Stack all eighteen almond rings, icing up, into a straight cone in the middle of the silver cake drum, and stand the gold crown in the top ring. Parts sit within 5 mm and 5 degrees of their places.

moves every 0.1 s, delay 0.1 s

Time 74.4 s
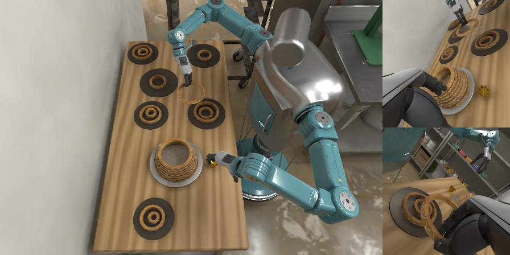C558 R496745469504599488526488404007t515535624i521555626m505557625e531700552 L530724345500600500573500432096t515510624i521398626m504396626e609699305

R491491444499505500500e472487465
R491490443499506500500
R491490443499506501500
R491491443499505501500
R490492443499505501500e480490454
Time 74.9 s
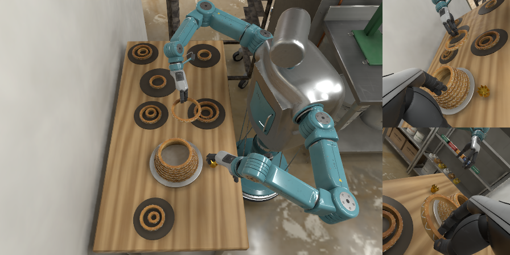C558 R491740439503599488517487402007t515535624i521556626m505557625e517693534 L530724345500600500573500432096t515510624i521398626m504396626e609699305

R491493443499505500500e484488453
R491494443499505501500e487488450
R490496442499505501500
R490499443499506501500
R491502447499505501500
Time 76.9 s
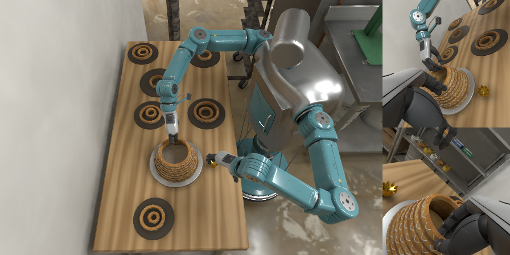C558 R483744390502600495502495400007t515535624i521556626m505557625e508692482 L530724345500600500573500432096t515510624i521398626m504396626e609700305

R500502499504500500500
hold
R500500500501500500500
hold
hold
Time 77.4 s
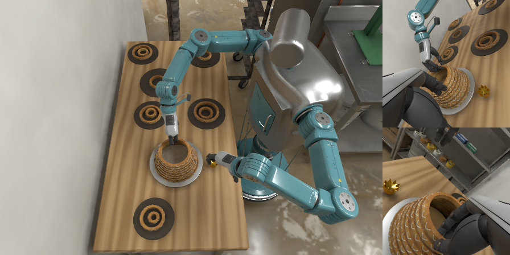C558 R483745390503600500502499400007t516535624i521555626m505557625e509691479 L530724345500600500573500432096t515510624i521398626m504396626e609700305

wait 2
R500499500
R501498500500501500500
R502498501500502500500
R503500501500502500500
R502501501500502500500
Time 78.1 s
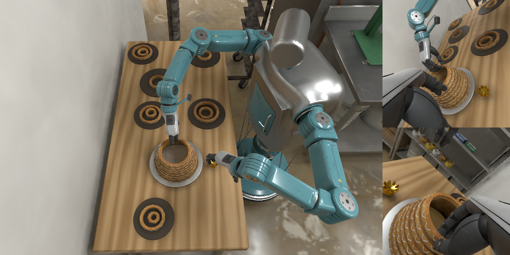C558 R483744390503600499501499400007t516535624i521555626m505557625e509690479 L530724345500600500573500432096t515510624i521398626m504396626e609700305

R501501501
R500501501
hold
R500501500
hold
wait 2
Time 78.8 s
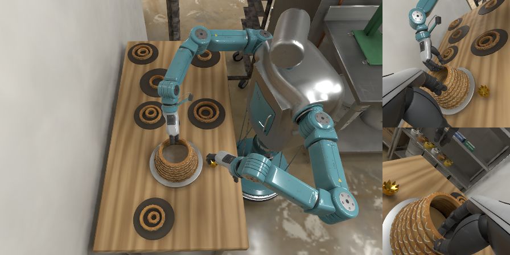C558 R484745391503600499499499400007t516535624i521555626m505557625e508690480 L530724345500600500573500432096t515510624i521398626m504396626e609700305

Rt501508498i500495498m500498499 L500492504500501500500
R500499500t500499500i500499500m500499500 L499484511500502500500
Ri500501500m500501500 L497481526500504500500
R500498500t500499500i500502500m500502500 L495484540500506500500
R500491500t500499500i500503500m500503500 L495491551500508500500
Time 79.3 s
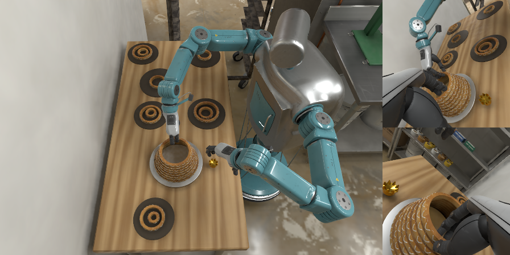C558 R484745391503600499499499400010t515532625i521556626m505558625e508690480 L529718353500600500571500429096t515510624i521398626m504396626e605698306

R499482502500501500500t500498500i500503500m500503500 L495497555501509500500
R497478510500504500500t500492500i500510500m500509500e502483509 L495502556501509500500e467493510
R493479520500507500500t500487500i500515500m500513500e502480520 L494505556501508501500e466492513
R488482534500512500500t500483500i500518500m500516500e502479533 L495508556501508501500e466493515
R484486545500516500500t500482500i500519500m500518500e503480543 L495511555501508500500
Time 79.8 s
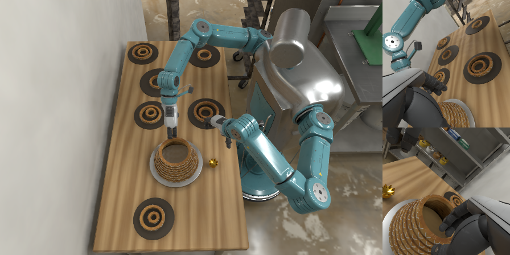C558 R482736396502600499492499400031t515523625i521569626m505569625e509684484 L527717381499600500559500419096t515510624i521398626m504396626e588694311

R483490551501518500500t500481500i500518500m500519500e506481547 L495514554501509500500
R482493553501519500500t500481500i500518500m500519500e509483546 L494516554500509500500
R482496553500519500500t500484500i500518500m500518500e511484542 L495518553500508501500
R482498553500519500500t500486499m500515500 L495521552501507501500
R482498552501519500500i500508499 L495523550501508500500
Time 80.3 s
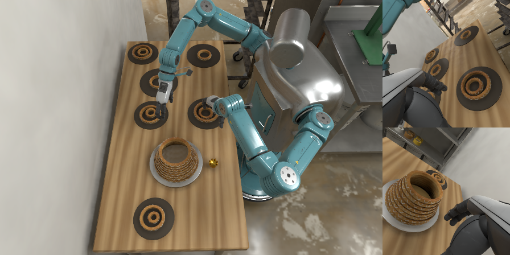C558 R473732423502600498460499408088t515495625i521599626m504597625e513674507 L524726409500600500546500411096t515510624i521398626m504396626e568692323

R482499552501519500500 L495526549501508500500
R481501552501519500500e512504537 L495530547501507501500
R482502553500519500500e510512537 L496533545501506501500
R482503552501518500500e510516535 L496538541501506500500
R482503552501518501500e511514531 L496542536501506500500
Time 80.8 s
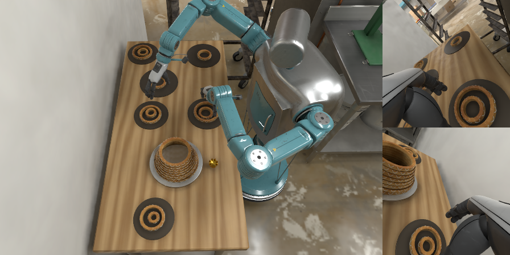C558 R464732451501600498431499428096t515490624i521603625m504604625e519674527 L522741434500600501535501406096t515510624i521398626m504396626e552698340

R481504552501519501500e512513528 L497545527500504501500
R482504552500519500500e511516526 L498545519500503501500
R482506553501519500500 L499537511
R482507553501519500500 L499526505
R482507552501519500500 L500513501
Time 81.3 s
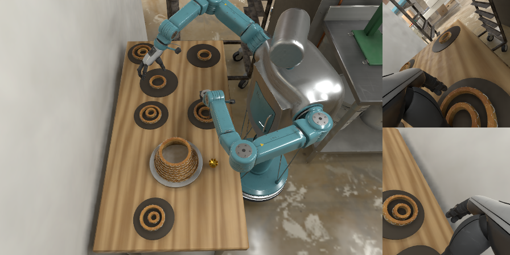C558 R454734478500600499411500455096t515490624i521604625m504604625e525682542 L521762446500600501529501404096t515510624i521398626m504396626e546710352

R482507552500519501500 L500505500
R482509552500519501500
R482510552501519500500
R482511551501519500500
R482512551501519500500
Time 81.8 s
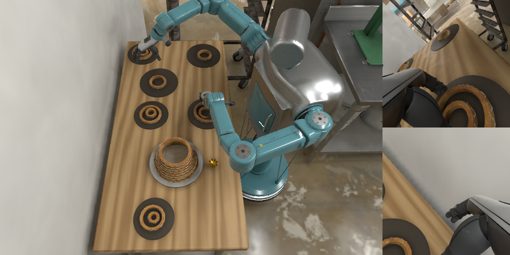C558 R445739505500600499401499487096t515490624i521604625m504604625e530688549 L521764446500600502529502404096t515510624i521398626m504396626e546712352

R482513552500519501500
R482514551500518501500
R482516550501518501500
R483518549501518500500
R483522548501518500500
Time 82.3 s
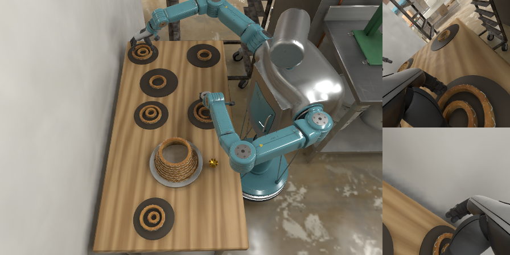C558 R436746532499600499402499521096t515490624i521604625m504604625e530692550 L521764446500600502529502404096t515510624i521398626m504396626e546712352

R484525546501517501500
R486530540501515501500
R488533533501512501500
R492530521500507501500
R495523509500503501500
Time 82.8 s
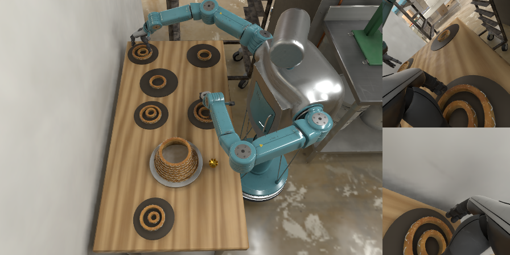C558 R429761553499600500411499546096t515490624i521604625m504604625e524699545 L521764446500600502529502404096t515510624i521398626m504396626e546712352

R498512502
R500505500501501500500
R500501500
R500500500500500500500
hold
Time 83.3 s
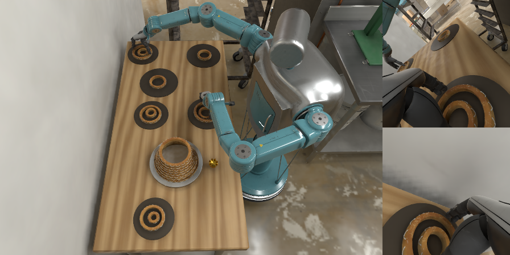C558 R428765555498600501412498548096t515490624i521604625m504604625e522702543 L521764446500600502529502404096t515510624i521398626m504396626e546712352

hold
Lt500501500i500496499
Lt500507497i500489495m500495497
Lt500516492i500480489m500486492
Lt501521486i500477484m500482489
Lt500519486i500485488m500483488
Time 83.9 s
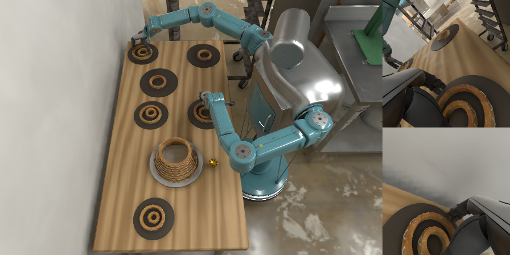C558 R428765555498600500412498547096t515490624i521604625m504604625e522702543 L521764446500600502529502404096t515517621i521389621m504391623e546712352

Li500490491m500487491
Lt497505495m500491493
Lt500502497
Lt501501499
Rt500499500i500502500
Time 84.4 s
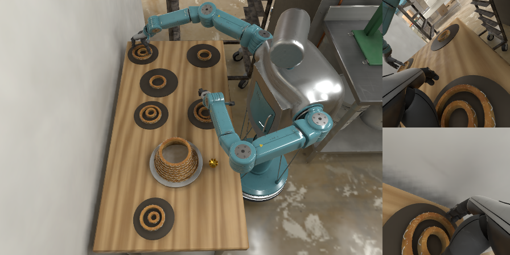C558 R428765555498600500412498548096t515490624i521604625m504604625e522702543 L521764446500600502529502404096t514536607i521371607m504371609e546712352

Rt500493497i500509496m500505498
Rt500484492i500519490m500514493
Rt501479487i500523484m500518489
Rt500481486m500517488
Rt499488490i500512490m500512491
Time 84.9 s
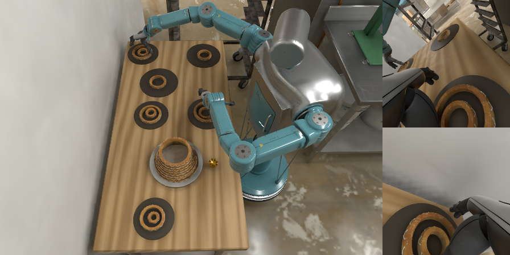C558 R428765555498600500412498548096t516472614i521622615m504619617e522702543 L521764446500600502529502404096t515536607i521371607m504370608e546712352

Ri500505494m500509492
Rt497498498m500506496
Rt500499499
L500503499t500495504i500505504m500505504
L500509499
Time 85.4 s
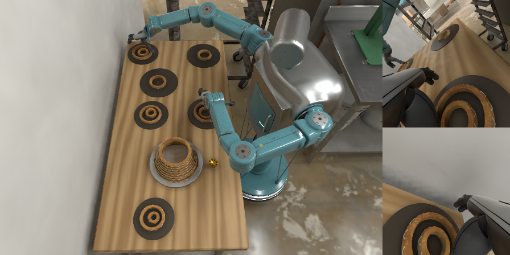C558 R428765555498600500412498548096t514464607i521629607m504631608e522702543 L521764446500600502529502404096t515536607i521371607m504370608e546712352

L500513500t500496504i500504504m500505504
L500514500t500497503i500504504m500504504
L500512500i500504503m500504503
L500511500t500497502
L500508500t500499501m501500500
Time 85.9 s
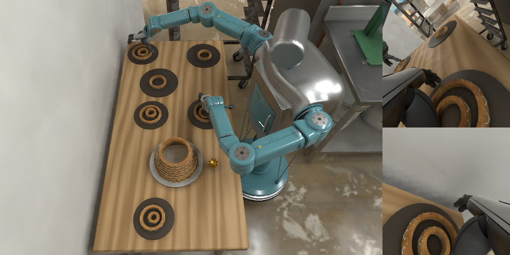C558 R428765555498600500412498548096t515464607i521630607m504631608e522702543 L521770445500600502529502404096t516530612i521378614m504377615e546715352

Lt500498501i500503502m500501500
Li500499500m500499500
Lt500498501i500502501m500502501
Lt500501500i500499499m500500501
Li500501501m501500500
Lm500501501
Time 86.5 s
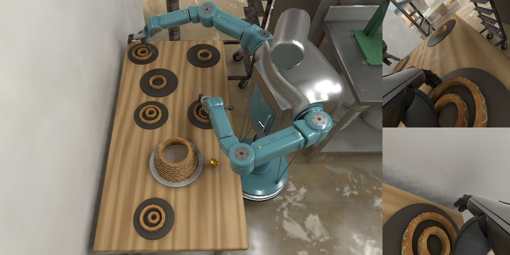C558 R428765555498600500412498548096t515464607i521630607m504631608e522702543 L521772446500600502529502404096t516527614i521380615m504379615e546717352

Lt500496502i500503503m500505504
Li500505504
Lt500495503i500506504m500505504
Li500507504m500505503
Lt500498502i500502501m500505503
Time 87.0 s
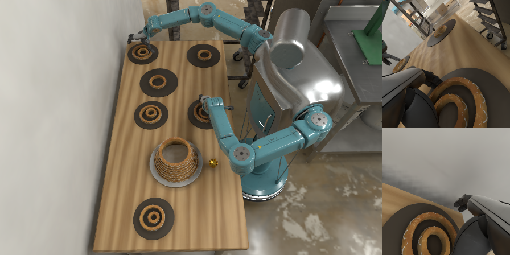C558 R428765555498600500412498548096t515464607i521630607m504631608e522702543 L521772446500600502529502404096t516525615i521384618m504383619e546717352

Lt500500501m500506503
Lt500502498m500506503
L500501500500500500500m500507503
Lm500507503
L500502499m500507503
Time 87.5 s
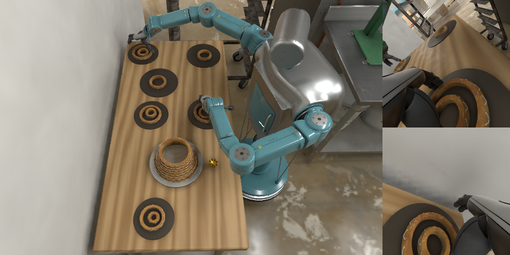C558 R428765555498600500412498548096t515464607i521630607m504631608e522702543 L521771446499600502529503404096t516526615i521386619m504386622e546717352

Lt500499501i500501501m500503501
Lt500495503i500504502m500504500
Lt500491505i500507503m500506501
Lt500490504i500508502m500508501
L500501500i500508502
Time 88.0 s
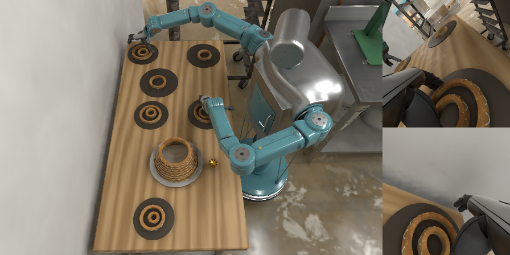C558 R428765555498600500412498547096t515464607i521630607m504631608e522702543 L521771446499600503529503404096t516523617i521387620m504387622e546717352

L500493500t499490504i500509504m500510503e498491501
L500484499i500509504
L497477493500497500500
L492475485500494500500
L486472475500490500500
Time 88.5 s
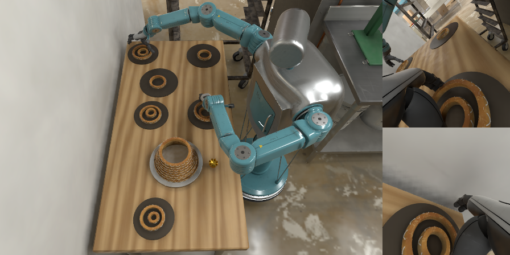C558 R428765555498600500412498547096t515464607i521630607m504631608e522702543 L520766444499600502530502405096t516523617i521389621m504389624e546713351

L482470467500487500500
L480469462500485500500
L480469460500485500500
L479470460500485500500
L478471459500485500500e517482478
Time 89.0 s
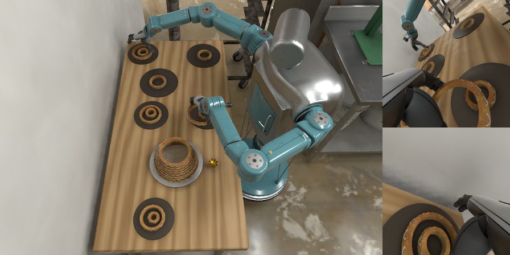C558 R428765555498600500412498547096t515464607i521630607m504631608e522702543 L511750428499600502551503414096t516523617i521389621m504389624e552704339

L478475457500484500500e516484481
L477480456500483500500e517488481
L476487454500483500500
L475492453500483500500
L475496452500482501500
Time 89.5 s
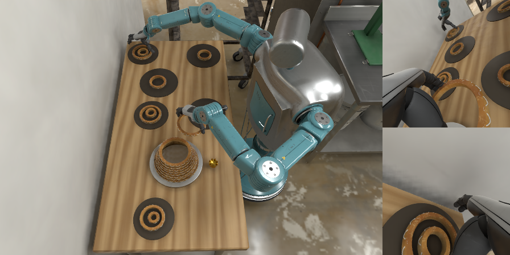C558 R428765555498600500412498547096t515464607i521630607m504631608e522702543 L499739405498600502574503432096t516523617i521389621m504389624e560698329

L475499453500482501500
L476502454500483500500
L478504458500485500500t500491503
L484506469499488500500e505499496
L490508481499492500500
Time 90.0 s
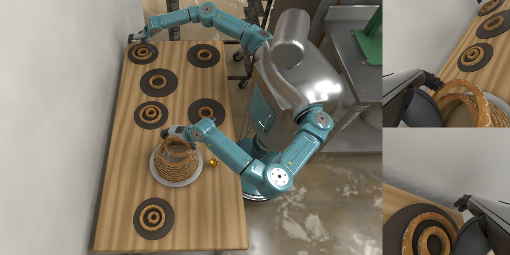C558 R428765555498600500412498548096t515464607i521630607m504631608e522702543 L486739381497600502591504458096t516523618i521389621m504389624e565699324

R500500500 L495505491
L498502497500499501500
L500500500
Lt497492503m500510502
hold
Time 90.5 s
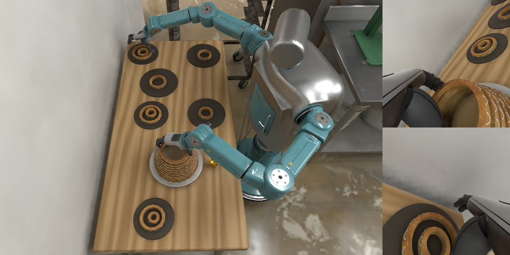C558 R428765555498600500412498548096t515464607i521630607m504631608e522702543 L484741376496600502593504465096t517522618i521389621m504388624e566699323

R500504500t501505505i500495505m500493505 L499501500
R499510499t501511509i500489510m500488510 L498504501500500499500
R499514499t500512508i500489509m500488509 L498505501
R500514500t500505504i500499500m500499500 L499505501
R500509500t500503501i500498500m500499499
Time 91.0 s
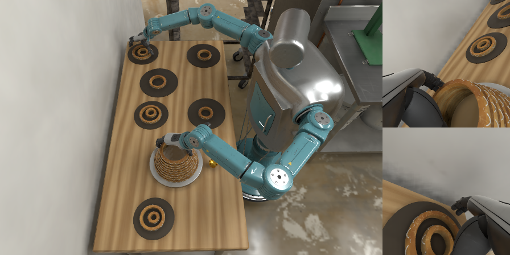C558 R428769554498600500412498548096t515472614i521621615m504621617e521703542 L483742376497600501593503464096t516523618i521389622m504389624e566699324

R500504500t500497498i500497502m500498501 L501501500
Rt500499499i500497503
Ri500497503m500497503 Lt499492502
Rt500502501
Rt500503502
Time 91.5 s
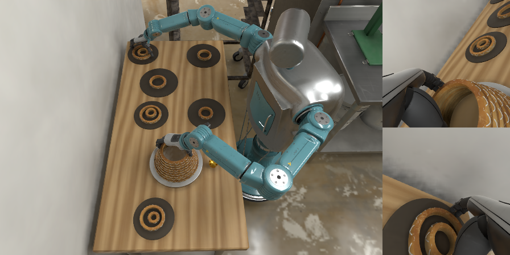C558 R428771554498600500412498548096t515473614i521618617m504618618e521705542 L483743376497600501593503465096t516523618i521389621m504389624e566700324

Rt500501501i500497502m500499501 Lt500494502i500506502m500507501
Rt500501501i500497502m500498502 Lt499498501i500502501m500503501
Rt500504502i500494503m500495503 L500499500t500501500i500499500m500499500
Rt500505502i500494503m500495503 Lt499502499i500499499m500499499
Rt500505503i500495503m500494503 L500497500t500502499i500499499m500498499
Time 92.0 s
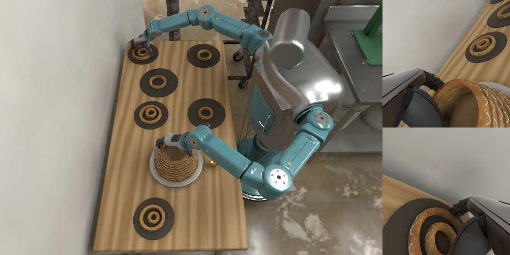C558 R428771554498600500412498548096t515477617i521613620m504614621e521705542 L483743376497600501593503465096t516524617i521387621m504387624e566700324

Ri500497502m500495503 L500490500t503503498i500498498m500498498
Rt500502502i500496503m500495503 L500481500t500504496i500493495m500494495
Rt500499500i500497502m500494503 L500476496500499500500t497506495i500490493m500489491
Rt500497498i500499500m500493502 L500475490500497499500t497504497m500491493
Rt500505502i500497501m500497500 L501477475500494499500t499501499
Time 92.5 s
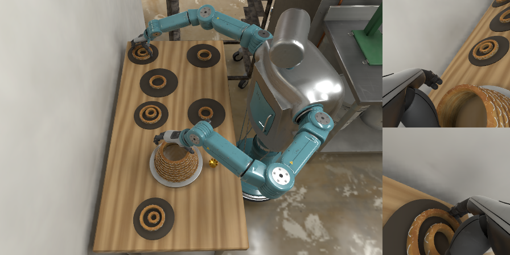C558 R428771554498600501412498547096t515480619i521609623m504610624e521704542 L483735375497600501594503466096t515530613i521380615m504379617e566697324

R501502500500499499500t500512504i500494502m500497500 L503482462500491499500e516490489
Rt500518505i500493502m500497500 L504488451500488500500m500500499
R501502500500500499500 L504493447500486500500
Rt499514504i500492503m500496501 L503499445500486499500
Rm500495501 L503503445499486499500
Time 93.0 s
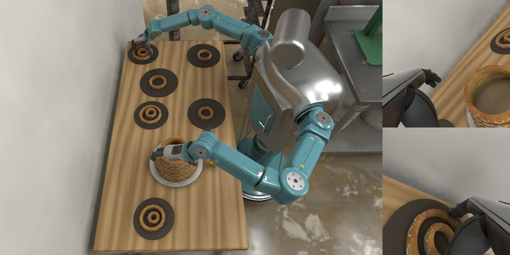C558 R428770554498600501412498547096t516483620i521609623m504609624e521704542 L485728353497600501599503484096t515530612i521377613m504376614e573694319

L503506446499486499500
L504508446499486499500e513503492
L504512447500486499500e512502493
L503516447500487499500e512504494
L503520449499487499500
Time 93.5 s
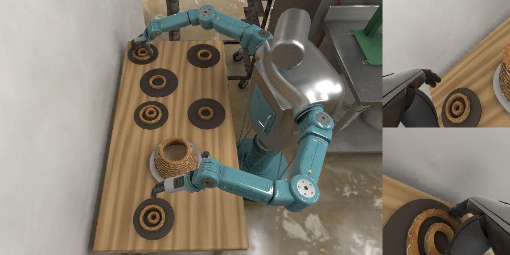C558 R428770554499600501412499547096t515483621i521609623m504609624e521704542 L487732324499600501600501509096t515530612i521377613m504376614e581696314

R499501500 L503525452499488499500
R500493500 L502531459499489500500
R500484499 L502534467499491500500
R502477491500498501500 L502530480
R506477480500497500500t499511503i500490503m500494501e508485508 L501523491500498500500
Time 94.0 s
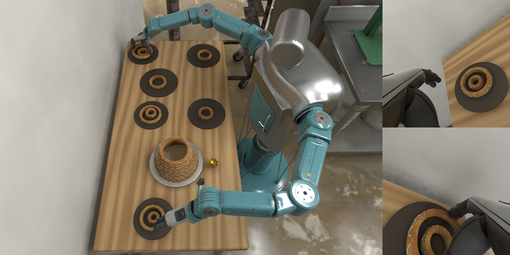C558 R428766554499600501412498547096t515483621i521609623m504610624e522703543 L488747303501600500596499528096t515530612i521377613m504376614e584701312

R512481465500495500500e510486511 L500513497
R515485454500493500500e510492511
R517487448500492500500e507495508
R517488446500492500500e505494504
R517489445500492500500e500493499
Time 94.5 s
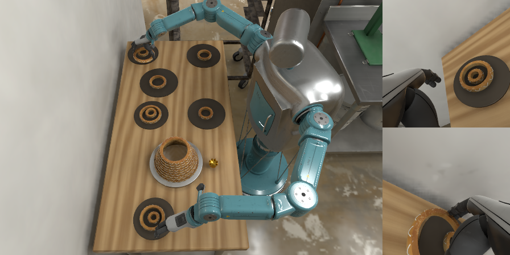C558 R435757533498600501407497537096t515483621i521608623m505610624e527697548 L488751302500600500596500529096t515530612i521377613m504376614e584704312

R517490445499492500500e497492496
R518490445499492499500
R518490445500492499500
R517489445500492500500
R517490445500492500500
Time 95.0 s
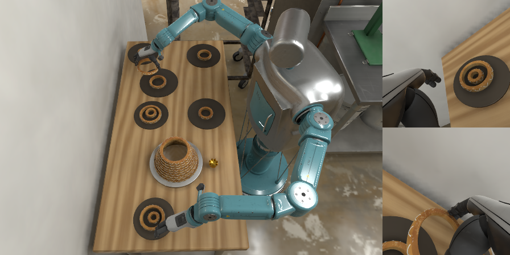C558 R444752504497600501403497523096t515483621i521608623m505610624e525694546 L488751302501600500596499529096t515530612i521377613m504376614e584704312

R517490446499492499500e487490482
R517490446499491499500e488488479
R518489446500491500500e487487476
R518489445500492500500e487489475
R517489445500492500500e487489472
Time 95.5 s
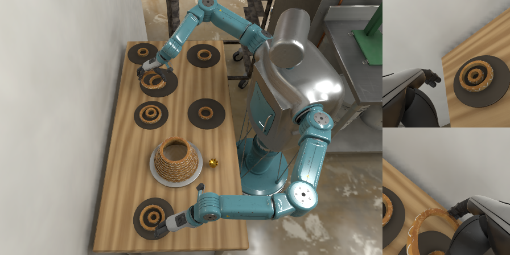C558 R453747476497600500400497508096t515483621i521608623m505610624e519689536 L488751302501600500596499529096t515530612i521377613m504376614e584704312

R517490446500492500500e487490469
R517490446499492500500e488489466
R518490446499492500500
R518489445500492500500t500511502m500493501
R517490445500492500500
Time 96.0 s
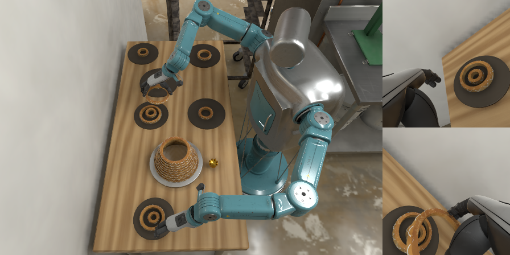C558 R462741447497600500400497494096t515483621i521608623m505610624e513683520 L488751302500600500596500529096t515530612i521377613m504376614e584703312

R517490445499492500500e495491460
R517490446499492500500
R518489446500492500500
R518489446500492500500t498508502i499488504
R518491446500491500500e503497456
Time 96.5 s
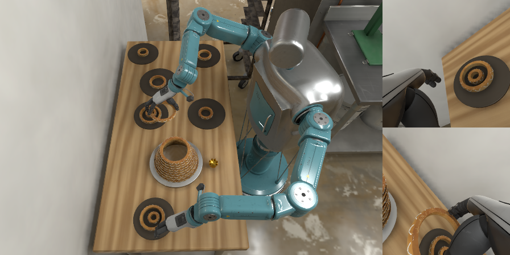C558 R471736418497600500402497480096t516484621i521609623m505611624e510680498 L488751302500600500596500529096t515530612i521377613m504376614e584704312

R517493446499492501500e505499455
R517495445499492501500e508500455
R517497445500492500500i500490503
R517499446500492500500
R516502450499492501500e511516459
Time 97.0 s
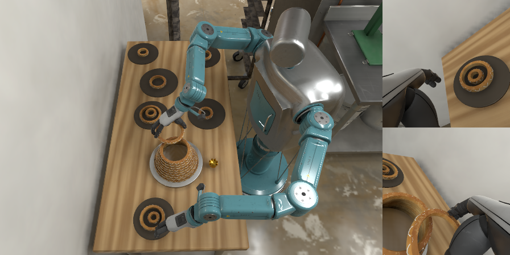C558 R479733390498600499406497466096t515483621i521608623m504610624e513680474 L488751302501600500596499529096t515530612i521377613m504376614e584703312

R512506463499494501500e507521470
R507508477e504520481
R503505490499499500500e501512492
Re499506498
hold
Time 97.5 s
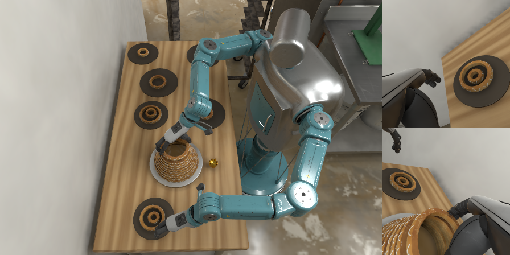C558 R484736376497600498409497459096t516483621i521608623m505610624e516688460 L488751302500600500596500529096t515530612i521377613m504376614e584704312

R500500500500500501500
R500500500
hold
R500501500
R500504499501499499500
